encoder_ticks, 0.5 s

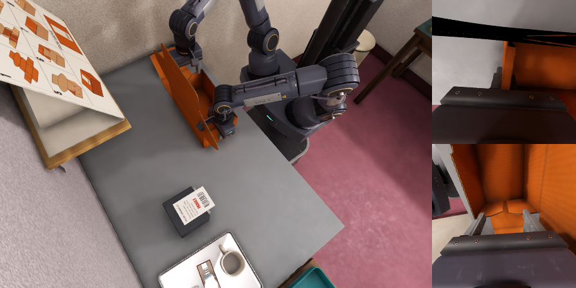R joints -3 19 12 89 -24 78 -64, 455 -198 928, 0 0 -100, 99 -10 0, 84. L joints -23 36 3 88 -22 67 32, 476 58 849, 1 0 -100, -7 -100 0, 9. Torso joints 360. Base. Camera 779 392 1685, -29 -33 -90, -82 57 5
2019,2263,2188,3065,1779,2938,1324,84,1790,2455,2080,3047,1799,2807,2409,9,360,0,0,2048

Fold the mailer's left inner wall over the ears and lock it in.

2022,2266,2186,3075,1777,2927,1323,84,1796,2469,2076,3066,1795,2774,2412,11,358,0,0,2048
